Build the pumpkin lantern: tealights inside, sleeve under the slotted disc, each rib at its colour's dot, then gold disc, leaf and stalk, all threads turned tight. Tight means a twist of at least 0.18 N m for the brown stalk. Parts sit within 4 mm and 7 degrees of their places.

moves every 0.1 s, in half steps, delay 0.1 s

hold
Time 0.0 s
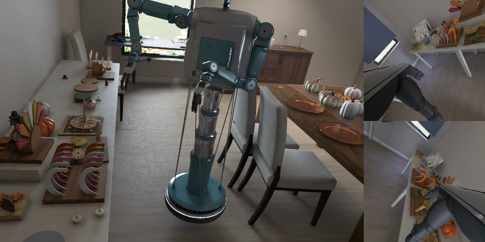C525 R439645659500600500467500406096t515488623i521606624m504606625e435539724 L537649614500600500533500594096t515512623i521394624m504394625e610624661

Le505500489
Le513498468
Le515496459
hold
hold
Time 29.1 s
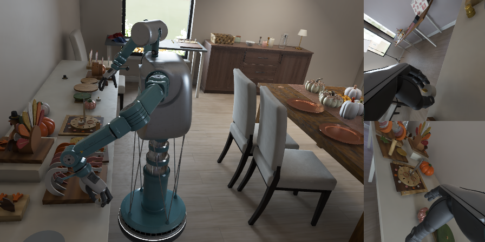C525 R392682736500600500429500430096t515488623i521606624m504606625e451578761 L438699479507598517406500534028t514476624i524433626m506432625e470617502

L494374509502506501500t502482496i498510498m500507498
L483386524502516499500
L468408541501536498500i499511497
R500500500 L455434558501560498500e496478499
L449456567501576498500e487476501
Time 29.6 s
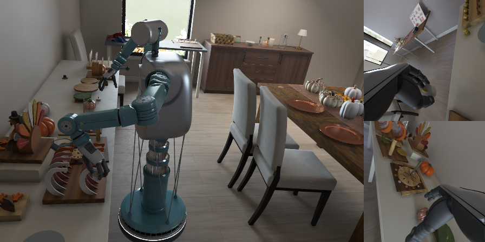C525 R392682736500600500429500430096t515488623i521606624m504606625e451578761 L433673487511598515418500557028t515475624i524433626m506432625e477611501

L451468566501580498500e488480499
L457476561500580500500e493488502
L457480559502580501500e496492499
L459482561502582501500e493492504
L459484561500582500500e493492504
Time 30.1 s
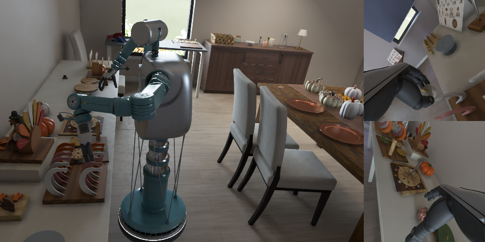C525 R392682736500600500429500430096t515488623i521606624m504606625e451578761 L422666503519598504477500597028t515475624i525433626m506432625e475607502

L459486561500580500500e496492501
L461488562502580499500e498494501
L462488564502580501500e499494502
L462490564502580501500
L464490565502580501500
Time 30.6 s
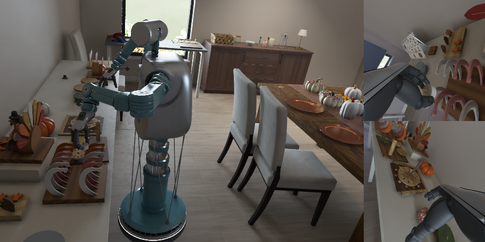C525 R392682736500600500429500430096t515488623i521606624m504606625e451578761 L412663519517598490548500588028t515475624i525433626m506432625e474606502

L464492563502580501500
L466492563502580501500
L466492565502580501500
L468494566500582500500
L468496564500582500500e508496502
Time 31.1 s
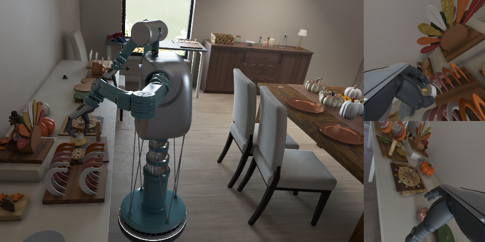C525 R392682736500600500429500430096t515488623i521606624m504606625e451578761 L403661536507598481594500533028t515475624i525433626m506432625e475606502

L470496565502580501500
L470494565502580499500
L472496565502580499500
L470496565502580501500
L472498565502582501500
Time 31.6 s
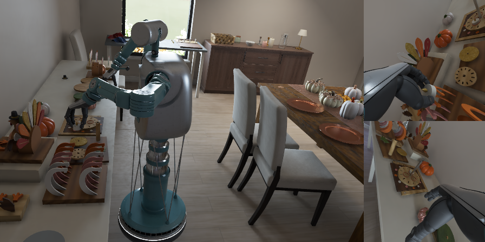C525 R392682736500600500429500430096t515488623i521606624m504606625e451578761 L395659553493598481592499462028t514475624i525433626m506432625e473605502

L472498565502582499500e458476511
L474498567502580499500
L473498569502580501500
L472500580502580501500
L469500593500576500500
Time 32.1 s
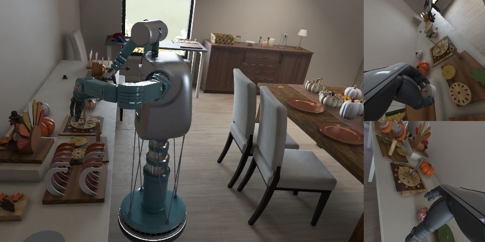C525 R392682736500600500429500430096t515488623i521606624m504606625e451578761 L388659572483598491543500410028t514475624i525433626m506432625e457600507

L467500609500558500500
L467500622502532501500e400484564
L470502629e408474573
L474504630499502502500e413470584
L477508631e419476592
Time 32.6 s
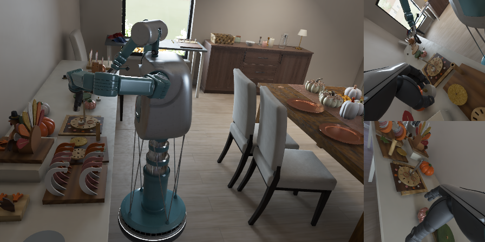C525 R392682736500600500429500430096t515488623i521606624m504606625e451578761 L380659604482598496517499401028t514475624i525433626m506432625e432595526

L482510630e428480597
L484510630e437482603
L488512631e443488613
L492516630e453494614
L494520631e463500616
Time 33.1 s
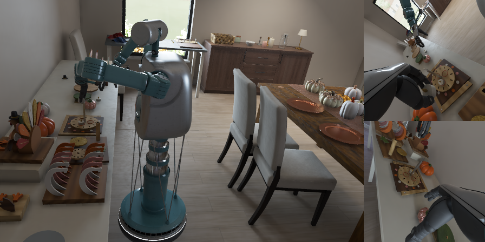C525 R392682736500600500429500430096t515488623i521606624m504606625e451578761 L377663638482598496517499401028t514475624i525433626m506432625e416592554

L494524629e469514616
Re499502502 L497530626e473540609
L498542607e479568587
L498558576t503483496i498511497e484586558
L497580541e490602530
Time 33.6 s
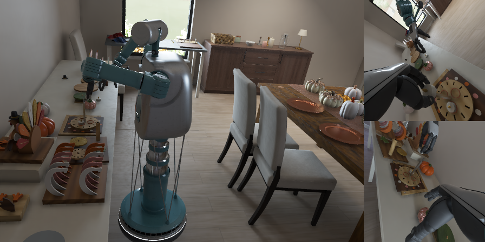C525 R392682736500600500429500430096t515488623i521606624m504606625e452578761 L377672668482598496517499401028t515475624i525433626m506432625e410604580

L498606514e497620510
L498624501e510638501
L498630499e524644502
L499616498e531624506
L501588498e528590510
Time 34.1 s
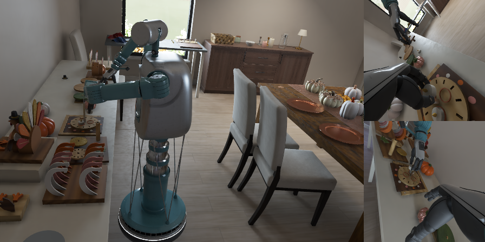C525 R392682736500600500429500430096t515488623i521606624m504606625e452578761 L377702670482598496517499401028t515475624i524433626m506432625e413638582

L501556498e523554508
L500530500e515532504
L500512500e508516502
hold
hold
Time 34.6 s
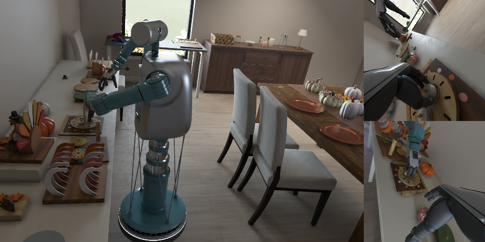C525 R392682736500600500429500430096t515488623i521606624m504606625e452578761 L377710669481598496517500401028t515475624i524433626m506432625e417646583

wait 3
L499502502503500497500
L499508502503500495500e508516502
L500514500503500495500e511522505
L500516500499500496500e511518507
L502516501e508510510
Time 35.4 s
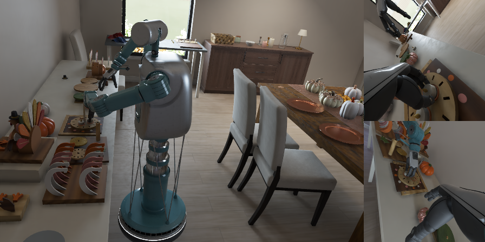C525 R392682736500600500429500430096t515488623i521606624m504606625e452578761 L377712670485599498517501401028t515476624i524433626m506433625e418649584

L501518498496498499500
L499518498
L501514498
L501508498500502500500t502482495i498510497m501505498
L501502498502502501500
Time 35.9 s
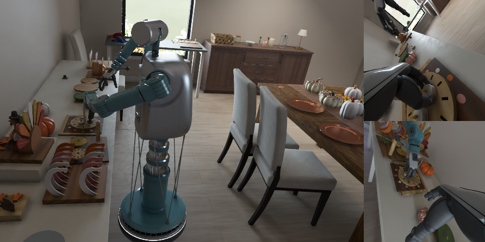C525 R392682736500600500429500430096t515488623i521606624m504606625e451578761 L377713670485599497518500402028t515476624i524434625m506433624e419650585

L499502498
hold
L500502500
hold
hold
hold
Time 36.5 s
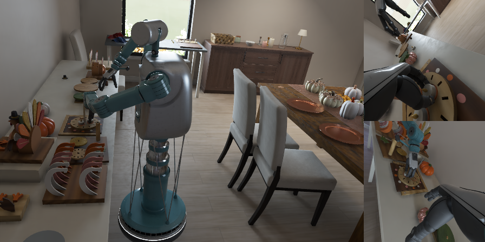C525 R392682736500600500429500430096t515488623i523605624m505606625e452578761 L377713670485599498517501401028t515476624i524433625m507432624e419650585

Ri501500500
Ri502500500m501500500
Rm502500500
Rm502500500
Ri501500500
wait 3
R495486509498506499500t500505501i500492501m500494500 Lt501491498i499505499m500503499
R489474520499514498500t500510501i500486501m500489500 L500500500t500499500i500501500m500501500
R480478534499536498500t500512501i500486500m500488500 Lt500501500i500499500m500499500
R474492543497556497500t500513500i500489500m500488500 L500498500t500501500i500498500m500498500
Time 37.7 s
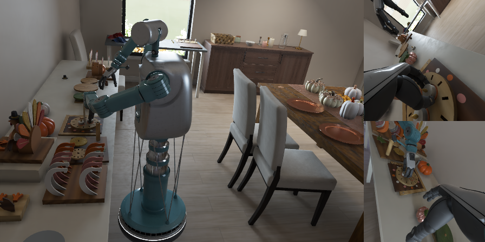C525 R391678739501600499424500435085t515496624i524594626m506598625e452575759 L377713670485599498517501401030t515477624i524432626m507432625e419650585

R473502547495570497500t500512500i500488500m500488500 Lt500502500i500498500m500498500
R473506547494574498500t500512500i500488500m500488500 L500494500t500502500i500497500m500497500
R475510547494576498500t500512500i500495500m500488500 L504474499t500505500i500494500m500495500
R475512545494576500500t500504500i500496500m500495500 L509450496t500503500
R475514545494576500500t500503500m500495500 L516432477
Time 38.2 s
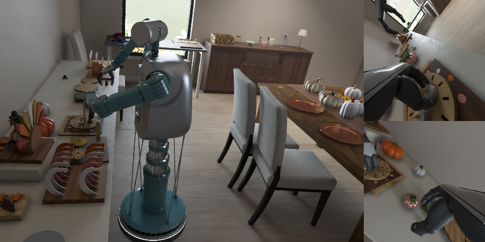C525 R384679751501600493400501494050t515514624i524579625m506579625e454577761 L378709670485599498517501401039t515481624i524426626m507427625e417648582

R476516543496576501500t500498500i500499500m500499500 L526424451
R476516541496576501500t500510499i500495499m500494499 L533424422
R476518541495576503500t500502500i500499500m500499500 L537430402
R474520543495576505500t500507499i500496500m500496499e487550517 L540438391501500498500e513468381
R475522541497576505500t500498500i500502500m500501500 L541442387
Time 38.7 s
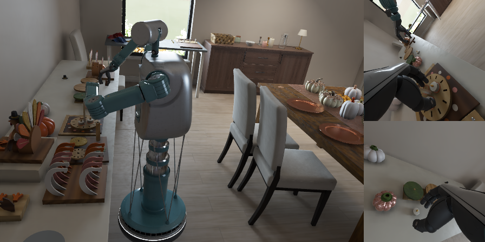C525 R378684762493599489419501559041t515519624i524575625m506575625e452587765 L385690652484599498517501402042t515482624i524424626m507425625e417641557

R477524539498576506500 L541446385
R477526539498576506500i500502500 L541448385
R475532539498570506500 L541450385
R474544536499560504500 L540452382
R477564523501536502500 L540454382499498498500
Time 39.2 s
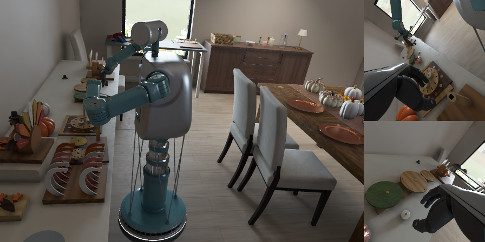C525 R371691772483598494472501596044t515517624i524576625m506576625e447610769 L395676622484599499517501402042t515482624i524424626m507425625e429633528

R481578507502516501500 L540454382499492498500e589456408
R486572498 L540456382499482496500e602454413
R488556497 L538458380502472494500
R494532498 L538460380502466492500
L540462380502462492500
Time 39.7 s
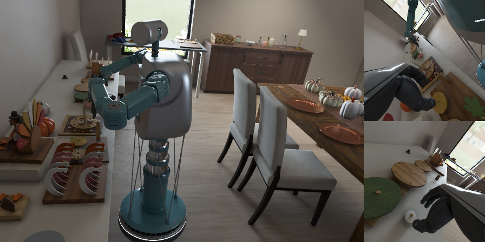C525 R367707774482598496484501599044t515517624i524576625m506576625e444629766 L405665592487599497532501405042t515482624i524424626m507425625e457622507

L540462380502460492500
L539462378502460492500
L539466378502460492500
L539468378503460495500
L539470378503460495500
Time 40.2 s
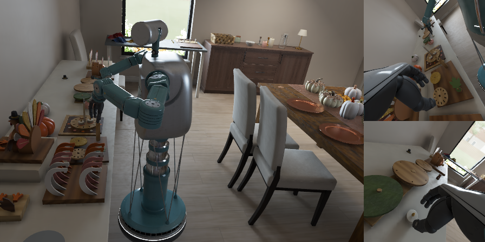C525 R367708774482598497484500599044t515517624i524576625m506576625e444629766 L415655560494600496563501422042t515482624i524424626m507425625e494612501

L539472378503460495500e609482525
L539476376503460495500
L539482376503462495500
L538492380503468495500
L535504391503474497500
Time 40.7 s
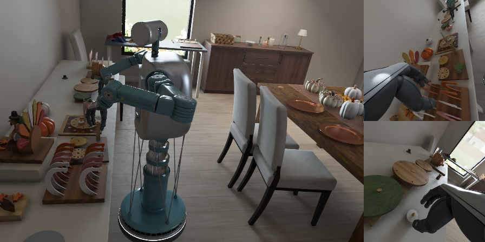C525 R367708774482598497484500599044t515517624i524576625m506576625e444629766 L425649528499600499586501449042t515482624i524424626m507425625e517608508

L525520424
L513530460500494500500
L504524485
hold
hold
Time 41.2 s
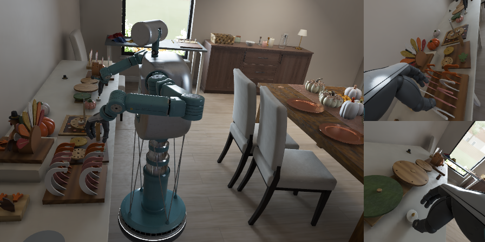C525 R367708774482598497484500599044t515517624i524576625m506576625e444629766 L430654514500600501590501457042t515482624i524424626m507425625e521607510

hold
R496514501
R491528502
R490538499
R492542500
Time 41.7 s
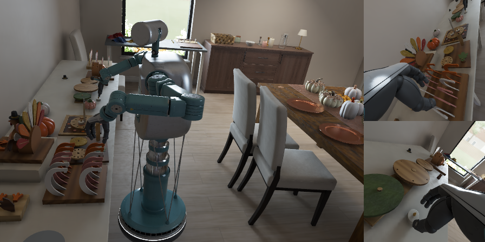C525 R366712774482598497484500599044t515517624i524576625m506576625e443634765 L430654514500600500590500457042t515482624i524424626m507425625e521607510

R494538498
R494530498
R496516499
R498506499
hold
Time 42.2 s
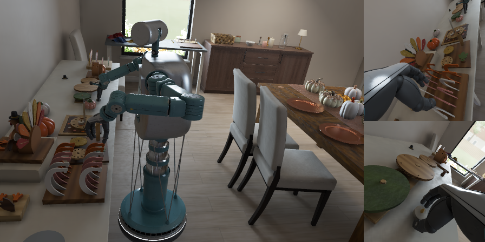C525 R364719774482598497484500599044t515517624i524576625m506576625e442640763 L430654514500600500590500457042t515482624i524424626m507425625e521607510

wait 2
Rt500505500i500495500m500496500
hold
Rt500505500i500496500m500496500
Rt500504500i500496500m500496500
Rt500503500i500496500m500496500
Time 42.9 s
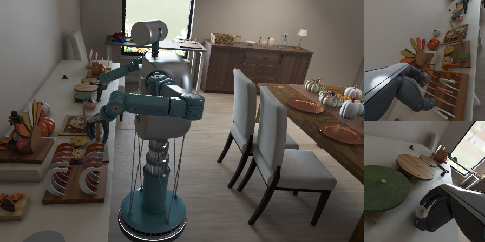C525 R364719774482598497484500599034t515522624i524571625m506571625e442640762 L430654514500600500590500457042t515482624i524424626m507425625e521607510

Rt500503500i500496500m500496500
Rt500499500i500501500m501500500
Rt500506499i500498499m500498499
R500500500500498500500t501513497i499495499m500495498
Rt501517496i499492499m499493498
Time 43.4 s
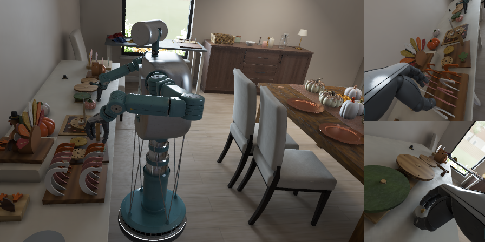C525 R364719774482598497484500599030t515524624i524569625m506569625e442640763 L430654514500600500590500457042t515482624i524424626m507425625e521607510

R500486500i499492498
R500462500t501516496i499491498m500492498
R501428498m500491497
R500398494499496502500
R499386473500484500500 L500500500
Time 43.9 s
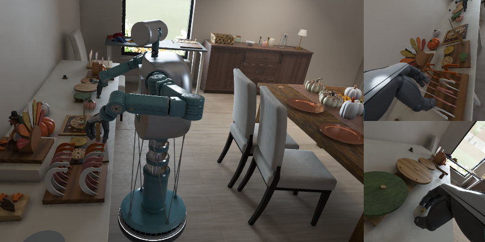C525 R364709774481598497483500598028t515525624i524568625m506568625e443630766 L430654514500600500590500457042t515482624i524424626m507425625e521607510

R501394440500464500500
R501414411500444500500
R500434390498430499500
R500454378499424498500
R499470371499422498500
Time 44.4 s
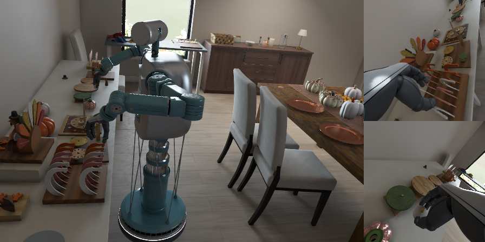C525 R364685750485598488438500578028t515525624i524568625m506568625e447609769 L430654514500600500590500457042t515482624i524424626m507425625e521607510

R498480369498420499500
R498488367498420501500
R498498367498420501500
R498506367498422499500
R498516369500422500500
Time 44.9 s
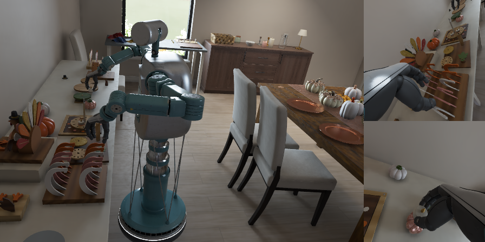C525 R364682716497598481402501519028t515525624i524568625m506568625e444621768 L430654514500600500590500457042t515482624i524424626m507425625e521607510

R498524369499422502500e460608464
R497536371498420501500
R498548375500420500500
R499566388500428500500
R498582406499442502500
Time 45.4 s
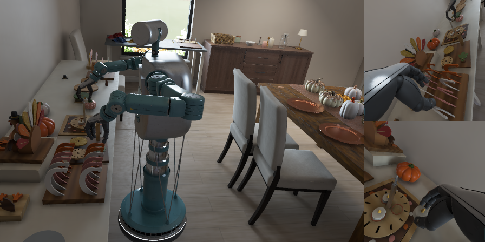C525 R364691686509598483410501457028t515525624i524568625m506568625e431646755 L430654514500600500590500457042t515482624i524424626m507425625e521607510

R501586436499460502500
R501576467499480502500
R501554490500494500500
R500530500
R499512502
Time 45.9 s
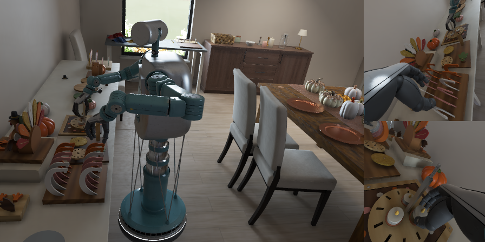C525 R363709675513598485423500436028t515525624i524568625m506568625e428656746 L430654514500600500590500457042t515482624i524424626m507425625e521607510

hold
hold
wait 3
R500510500501500498500
R500520500503498497500
R500522500503498497500
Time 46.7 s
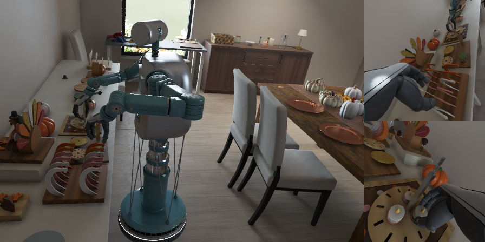C525 R363712675514598486423502436028t515525624i524568625m506568625e428656746 L430654514500600500590500457042t515482624i524424626m507425625e521607510

R501518502
R503516503503500497500
Rm500493498
R501508502500500500500
R502502501498500501500
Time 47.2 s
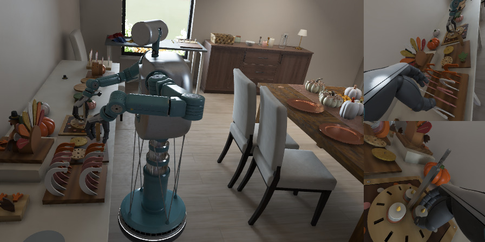C525 R363713675514598487423502436028t516525624i524567625m506568624e428657745 L430654514500600500590500457042t515482624i524424626m507425625e521607510

R502500501
R502502501500502500500
hold
hold
hold
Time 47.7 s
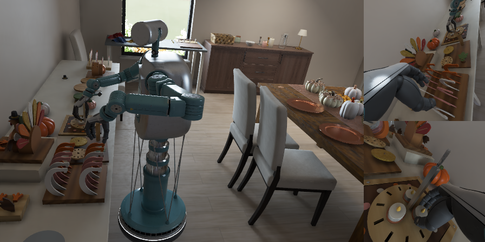C525 R363713675513598486423501437029t515525624i524568625m506568625e428657746 L430654514500600500590500457042t515482624i524424626m507425625e521607510

R500500500t500508498i500496499m500496499
Rt499500500i500499500m500499500
R499500502t500499500i500501500m500501500
R499498502t500499500i500502500m500502500
Rt500498500i500502500m500502500
R499492502t500497500i500502500m500502500
R497472503t500496500i500505500m500504500
R492448506m500504500
R487414511
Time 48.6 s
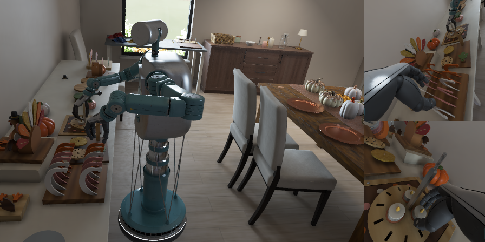C525 R363709676513598486423501437038t515520624i524573625m506573625e427654747 L430654514500600500590500457042t515482624i524424626m507425625e521607510

R485390517
R483374516t500499500
R489374510500502500500
R506386487501508502500
R527404462503514503500
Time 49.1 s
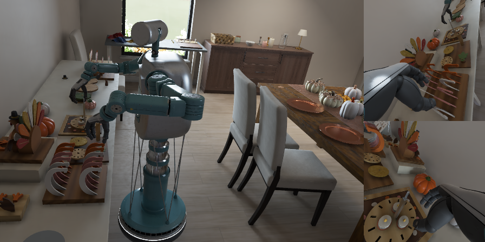C525 R360679679512598486422501438042t515519624i524575625m506575625e423644750 L430654514500600500590500457042t515482624i524424626m507425625e521607510

R552434431507520504500
R570460409509524505500
R579484399509526506500
R580500395507528506500
R580512395507528504500
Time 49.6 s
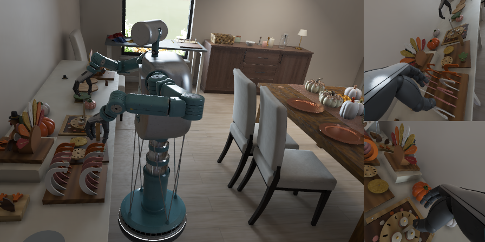C525 R375667658505599491411501454042t515518624i524575625m506575625e411648736 L430654514500600500590500457042t515482624i524424626m507425625e521607510

R579520397507528504500e449538364
R579528397510528503500e452518361
R576536400510526503500e457494360
R570544407508522502500e463474374
R562552421506516502500e471460393
